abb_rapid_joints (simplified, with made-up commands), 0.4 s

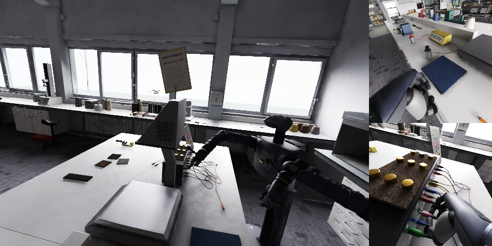R joints 105 1 -123 50 -89 100 -13, 681 -151 122, 41 -13 -90, -43 -90 -7, 2, tips 18 34 106, 18 56 108, 7 45 64, -10 43 56, -22 42 51. L joints 133 88 -111 130 -108 84 -78, 457 363 221, 30 -37 -88, -63 -77 11, 7, tips 17 -31 106, 18 -63 108, 6 -43 74, -10 -40 66, -21 -39 60. Torso joints 720. Base. Camera 1003 898 761, -23 -94 -25, -97 22 7
T_ROB_R: MoveAbsJ [104.7,0.7,-123.2,50.1,-89.4,99.8,-13.1], v10, fine, tool0;
T_ROB_R: g_MoveTo 2.0;
T_ROB_R: Set_thumb [18.3,33.9,106.5];
T_ROB_R: Set_index [18.5,56.5,107.9];
T_ROB_R: Set_middle [6.5,45.3,63.6];
T_ROB_R: Set_ring [-9.9,43.2,56.0];
T_ROB_R: Set_little [-21.6,42.0,51.4];
T_ROB_L: MoveAbsJ [133.3,88.4,-110.6,130.4,-107.7,84.2,-77.8], v10, fine, tool0;
T_ROB_L: g_MoveTo 7.0;
T_ROB_L: Set_thumb [17.1,-31.2,105.8];
T_ROB_L: Set_index [17.6,-63.2,108.3];
T_ROB_L: Set_middle [6.4,-43.3,74.2];
T_ROB_L: Set_ring [-9.9,-40.4,65.8];
T_ROB_L: Set_little [-21.5,-39.3,60.0];
Set_torso [720.0];
Set_base [0.0,0.0,0.0];

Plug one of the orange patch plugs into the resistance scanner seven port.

T_ROB_R: MoveAbsJ [103.9,-0.1,-123.5,47.2,-89.8,99.4,-15.0], v30, fine, tool0;
T_ROB_R: g_MoveTo 0.0;
T_ROB_R: Set_thumb [19.0,38.4,104.4];
T_ROB_R: Set_index [19.2,52.3,105.8];
T_ROB_R: Set_middle [6.5,45.4,63.7];
T_ROB_R: Set_ring [-10.3,42.9,56.0];
T_ROB_R: Set_little [-21.2,42.0,51.6];
T_ROB_L: MoveAbsJ [133.2,88.2,-110.7,130.4,-107.7,84.1,-77.8], v10, fine, tool0;
T_ROB_L: Set_thumb [17.2,-31.1,105.9];
T_ROB_L: Set_index [17.5,-63.0,108.3];
T_ROB_L: Set_middle [6.3,-43.4,74.4];
T_ROB_L: Set_ring [-9.9,-40.5,65.7];
T_ROB_L: Set_little [-21.3,-39.3,60.0];
